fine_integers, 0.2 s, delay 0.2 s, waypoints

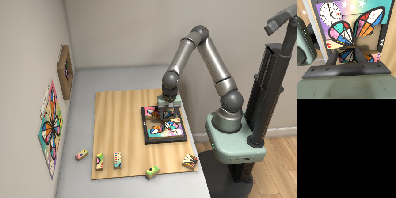R 382 57 49, 0 0 -100, 100 0 0, 54. Base. Camera 597 1153 1066, -8 -77 -63, -100 10 1
38210,5724,4877,22223,22176,37,5415,0,0,0

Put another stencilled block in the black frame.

38207,5719,3764,22132,22262,38,4837,-4,7,0
